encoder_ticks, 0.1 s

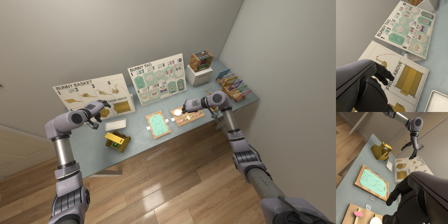R joints 21 26 83 -111 83 96, 534 -231 152, 28 12 -95, 17 97 17, 8, tips 15 30 124, 22 62 126, 5 44 74, -11 40 66, -27 38 60. L joints 31 22 82 -143 70 143, 644 267 188, 23 9 -97, -84 52 -15, 85, tips 15 3 125, 25 -97 125, 5 -97 125, -15 -97 121, -38 -95 107. Torso joints 569. Base. Camera 223 -18 785, 47 -13 -87, -27 -96 0
2284,2343,2988,790,2992,3140,8,15,30,124,22,62,126,5,44,74,-11,40,66,-27,38,60,2398,2294,2980,426,2840,3670,85,15,3,125,25,-97,125,5,-97,125,-15,-97,121,-38,-95,107,569,0,0,2048

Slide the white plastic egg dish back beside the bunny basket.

2284,2343,2988,789,2992,3140,8,15,30,124,22,63,126,5,44,73,-11,40,65,-27,38,59,2405,2305,2985,471,2845,3597,85,15,3,124,25,-97,125,5,-97,125,-16,-97,121,-38,-95,107,569,0,0,2048
